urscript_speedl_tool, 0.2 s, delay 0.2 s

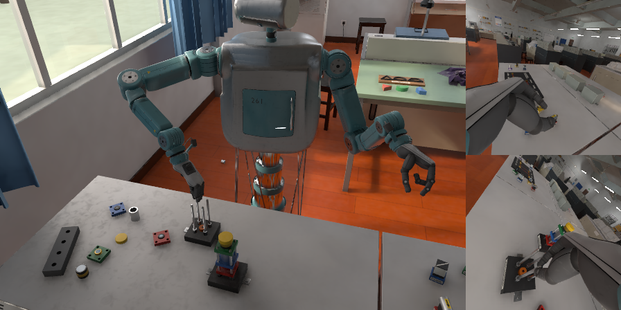R -155 819 984, 0 100 0, 60 0 -80, 0, tips 15 38 124, 17 55 125, 6 44 64. L 492 672 815, -32 62 -72, -91 0 41, 11, tips 15 -28 124, 15 -66 125, 6 -44 74. Base. Camera 1770, -2 55 84, 100 4 0

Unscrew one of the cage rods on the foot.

speedl(in_tool([-0.003, 0.002, 0.002, 0.00, -0.01, -1.33]), a=5) # right
rq_move(255) # right
set_thumb([0.000, 0.000, 0.000]) # right
set_index([0.000, 0.000, 0.000]) # right
set_middle([0.000, 0.000, 0.000]) # right
speedl(in_tool([0.000, 0.000, 0.000, 0.00, 0.00, 0.00]), a=5) # left
rq_move(223) # left
set_thumb([0.000, 0.000, 0.000]) # left
set_index([0.000, 0.000, 0.000]) # left
set_middle([0.000, 0.000, 0.000]) # left
set_base([0.000, 0.000, 0.00])
